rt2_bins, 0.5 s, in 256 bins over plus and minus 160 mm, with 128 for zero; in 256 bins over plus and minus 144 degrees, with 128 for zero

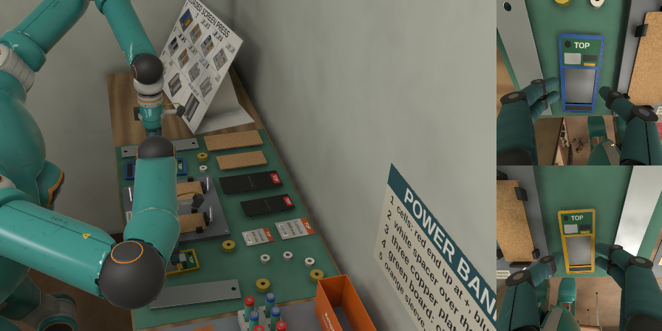R 381 -170 873, 0 0 -100, 5 -100 0, 46, tips 0 -33 146, 12 31 147, -12 31 147. L 398 186 875, -1 0 -100, -9 -100 1, 59, tips 0 39 145, 12 -37 147, -12 -37 147. Base. Camera 331 -1036 1690, 20 79 -58, 97 -24 1

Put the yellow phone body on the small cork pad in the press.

0 128 127 118 128 128 128 160 128 128 128 128 128 128 128 128 128 128 128 128 128 128 128 135 128 128 128 128 128 128 128 128 128 128 128 128
